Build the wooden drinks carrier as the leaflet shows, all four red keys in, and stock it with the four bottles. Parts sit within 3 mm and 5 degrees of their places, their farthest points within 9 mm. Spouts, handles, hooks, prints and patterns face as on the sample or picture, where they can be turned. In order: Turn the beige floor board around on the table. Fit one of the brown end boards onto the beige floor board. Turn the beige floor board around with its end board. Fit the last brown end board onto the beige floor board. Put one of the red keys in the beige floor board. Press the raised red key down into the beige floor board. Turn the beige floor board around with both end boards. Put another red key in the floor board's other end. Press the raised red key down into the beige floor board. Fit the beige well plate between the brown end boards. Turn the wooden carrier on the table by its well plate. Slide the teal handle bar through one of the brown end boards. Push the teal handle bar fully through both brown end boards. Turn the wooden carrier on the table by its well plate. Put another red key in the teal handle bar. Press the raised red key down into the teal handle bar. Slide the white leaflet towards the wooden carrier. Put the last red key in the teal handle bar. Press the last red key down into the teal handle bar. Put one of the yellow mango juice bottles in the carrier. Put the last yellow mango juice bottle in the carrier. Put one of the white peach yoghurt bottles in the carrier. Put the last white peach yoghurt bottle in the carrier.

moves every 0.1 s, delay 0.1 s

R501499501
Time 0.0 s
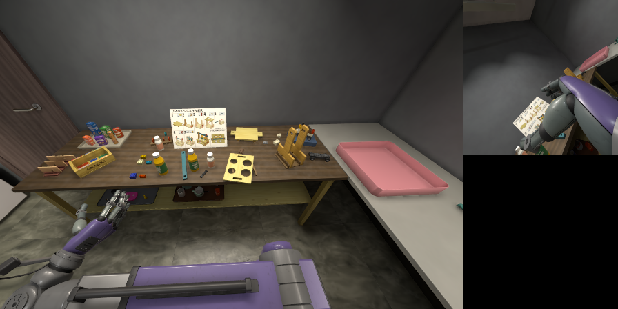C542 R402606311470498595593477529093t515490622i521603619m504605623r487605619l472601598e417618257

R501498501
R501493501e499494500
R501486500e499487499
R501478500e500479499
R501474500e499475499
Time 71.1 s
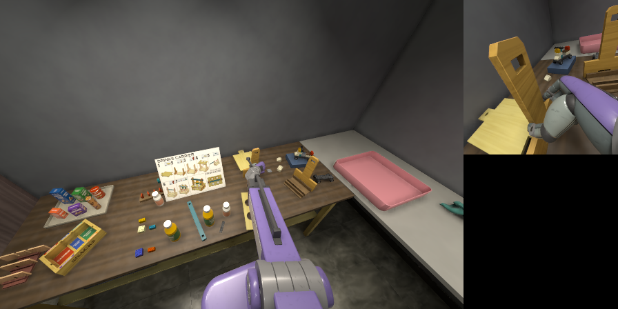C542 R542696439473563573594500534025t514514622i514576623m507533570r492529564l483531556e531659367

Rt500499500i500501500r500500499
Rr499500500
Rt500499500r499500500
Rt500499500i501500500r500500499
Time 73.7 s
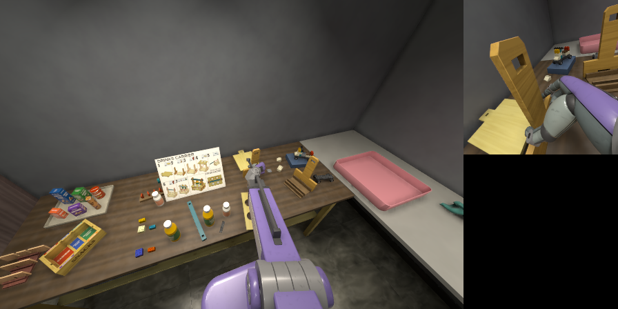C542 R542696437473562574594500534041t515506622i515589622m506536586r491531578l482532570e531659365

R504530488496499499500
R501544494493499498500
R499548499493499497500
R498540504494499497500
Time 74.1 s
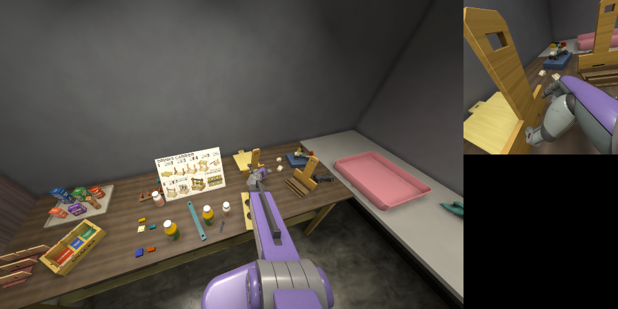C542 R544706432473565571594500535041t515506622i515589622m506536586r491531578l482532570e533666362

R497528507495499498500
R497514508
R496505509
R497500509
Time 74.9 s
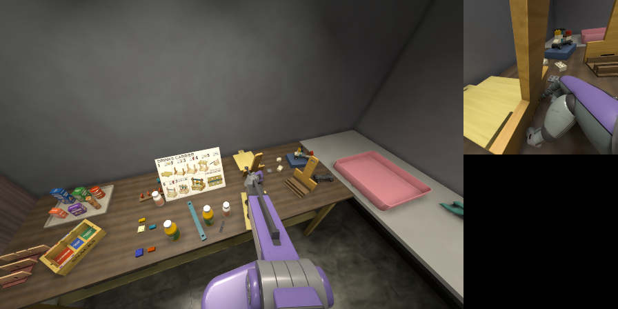C542 R542719438475571566593500536041t512506622i514588622m506536586r491531578l482532570e530675370

R495500513t506500501i503500501
R493500516t508500501i504499501
R492500518t511499501i505497501
R491500520t511501501i505496501
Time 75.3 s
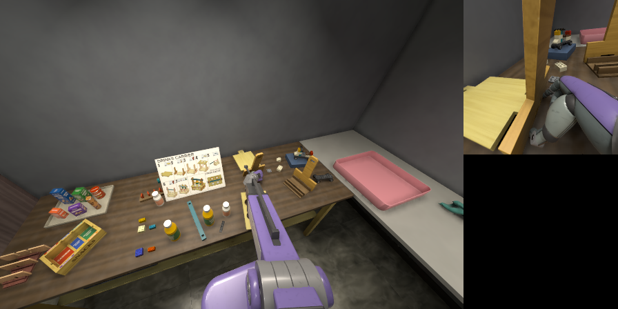C542 R541719440476571566594500534041t507508621i512592621m506536586r491531578l482532570e529675373

R491500521t510516500i504481503m500499498r500499497l501500498
R496500513t508533495i504464499m500498496r500499496l501499496
R496500511t510526497i504472500m500498496r500499496l502499496
Rt510514499i503484501m500498496r500499496l502499496
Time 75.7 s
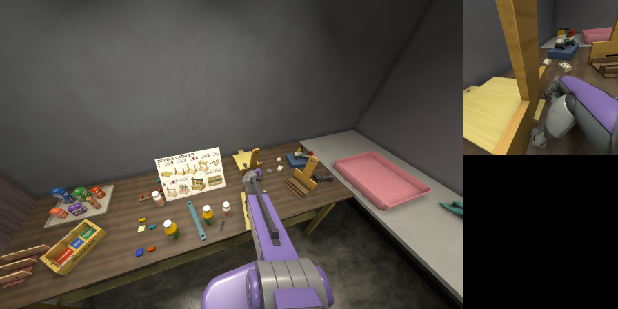C542 R540719443476571566594500535030t505515621i513584623m506535584r492531577l482532568e528675376

Rt511509500i503490501m500498496r500499496l501500496
Rt511505501i503493501m500499496r500499496l501499496
Rt511502501i503496501m500499496r500499496l501499496
Rt510500501i502498501m500499496r500499496l500500497
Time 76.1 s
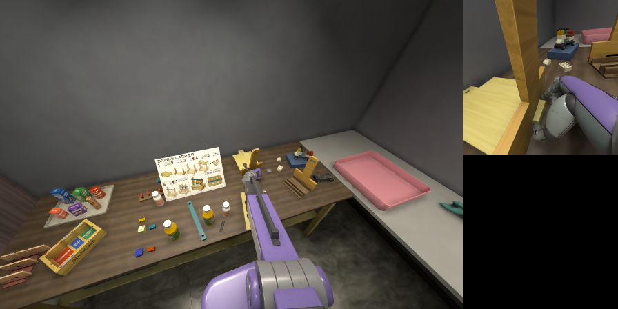C542 R540719443476571566594500534026t505517621i513584623m506533579r492529572l484531563e528675376

Rt510499501i502499500m500500497l500501500
Rt510498501i502500500m500501500r500501498l500501503
Rm500502503r500501501l500501504
Rt511497502i503500501m500502505r500501502l500500505
R496500510i503500500m500501505r500501503l500500505
R495500511t511496502m500501504
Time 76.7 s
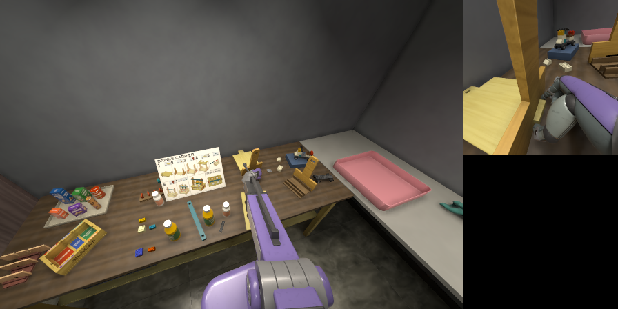C542 R540719443476571566594500534028t504517620i513586622m507534578r492530571l483531563e528675376

R494500513m500501503r499500502l500501503
R493500515i503501500m500501503l500501503
R493500516r500500501
hold
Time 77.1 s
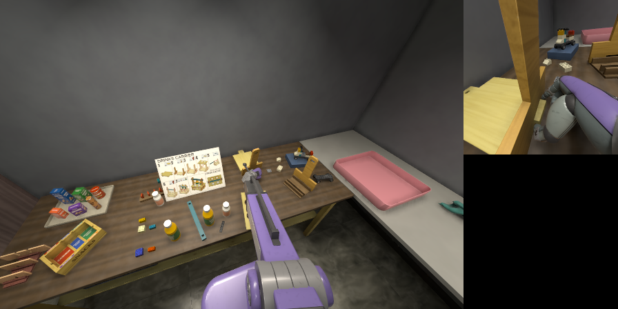C542 R540719444476572566594500534029t503517620i512587622m507535582r491530575l483531567e528675377

Rm500501501
hold
Rl500500502
hold
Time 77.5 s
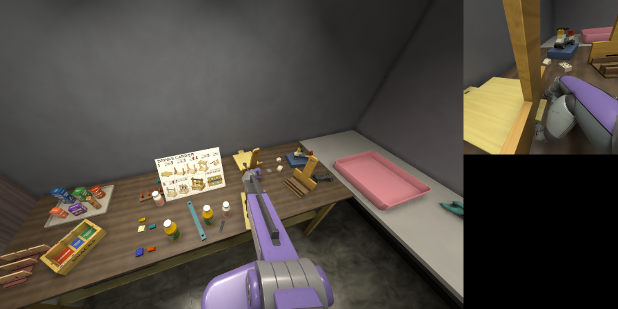C542 R539719444476572565594501534029t502518619i512588622m507535584r492531576l483532568e527675377

Rm500500501
Rt510491502r499500500
Ri503497501
hold
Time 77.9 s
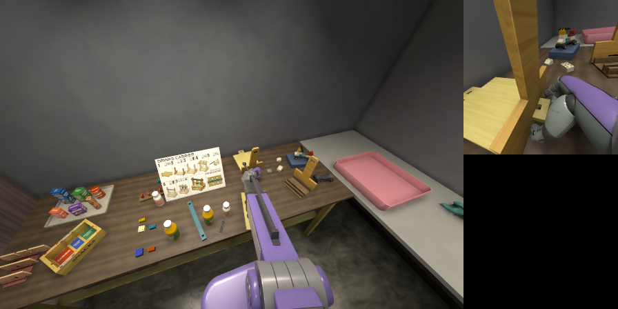C542 R539719445476571566594500534034t508514621i512590622m507535585r491531576l482531569e527675378

hold
R499500503
R502499498501496500500
R504496495
R504492494
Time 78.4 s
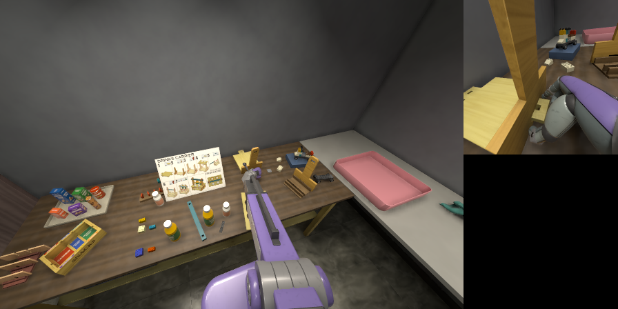C542 R540719445475571566594500535038t511509622i513588622m507535585r491531577l482531569e528675377

R503490497
R500490501t500498500i500501500m499501502r500501501l500501502
R498493505
R498496506t500499500
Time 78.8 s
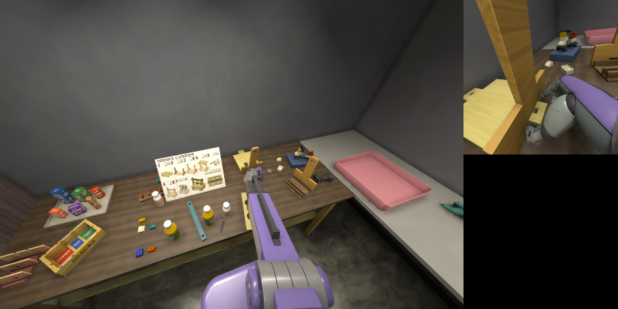C542 R541716443474571566593500537039t515507622i515587622m507536585r491531577l482531569e530673375

R499498505i501501500
Rt503500500
Ri503501500
Rt505500500
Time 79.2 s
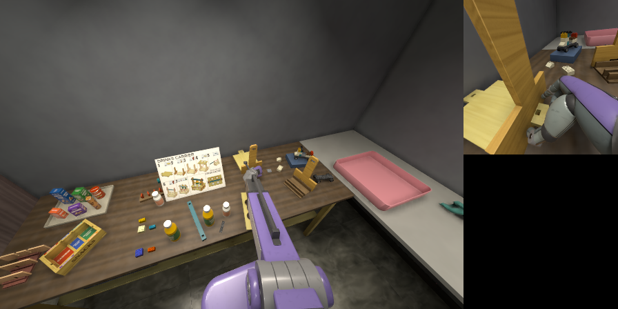C542 R540715445474571565593500537041t512506622i513588622m506536587r491532578l481532570e530672377

hold
Rt506500500i504501500
Rt507500500
hold
R499500503501499500500t508500501i504500501
hold
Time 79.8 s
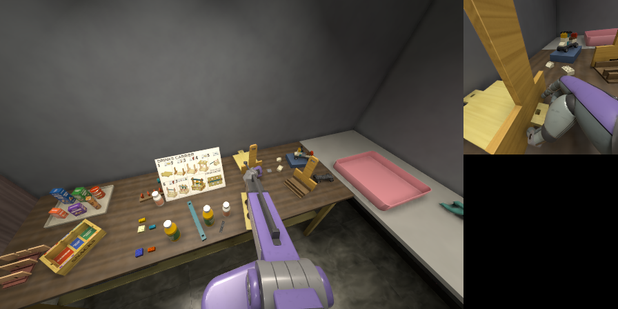C542 R540715445474571565593500537041t512507621i514589622m506536587r491532578l481532570e530672376

Rt508499501
Rt508499500i504500500
R499499501500500500500
R501499495t509500500i504501500
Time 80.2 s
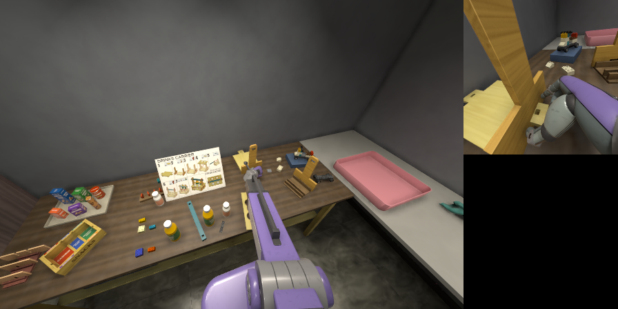C542 R541715445474571565593500537041t513506622i515588622m506536587r491532578l481532570e530672376

R502499493497500499500
R502499496492500497500i502500500
R501499500487500495500t497500500i498500500
R499500502483501493500t494500500i497500500
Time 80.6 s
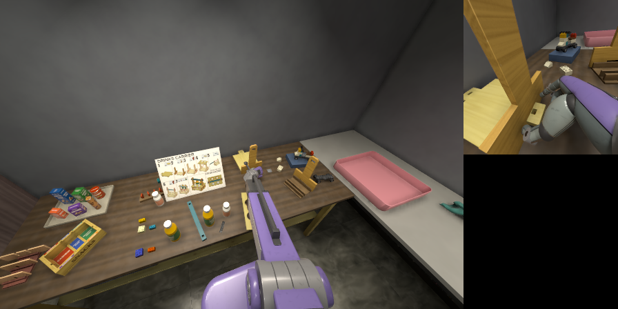C542 R541715442475574562593500537042t522506622i519589622m506536587r491532578l481532570e530670375

R499500502481501493500t494500500i497500500
R498500503481501493500
R498500503481500493500
R498500503482500493500t499500500
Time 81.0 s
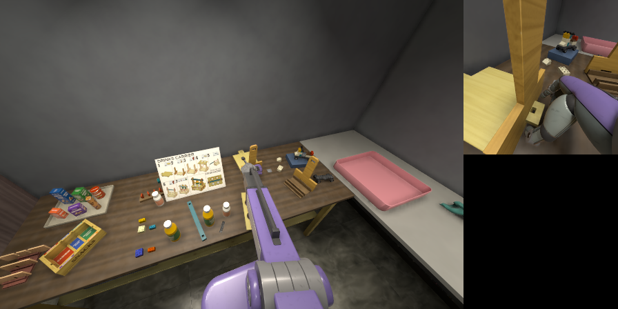C542 R541716443483589543593500536041t516506622i516589622m506536587r491532578l481532570e526665384

R499500503485500494500
R500500502488501495500
R500500501492501497500
hold
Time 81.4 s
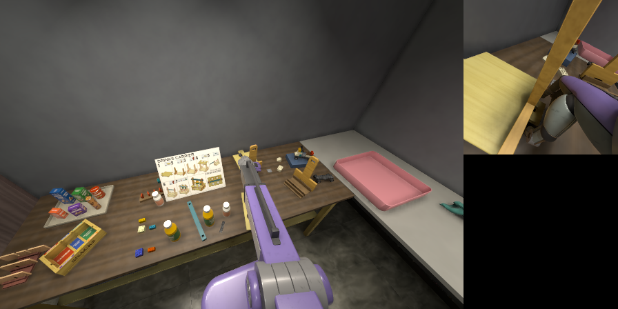C542 R541717443491597523594500535041t515506622i516589622m506536587r491532578l481532570e523662394

hold
hold
Rt500502500i500490501
Rt500503500i500488501
Rt500503500
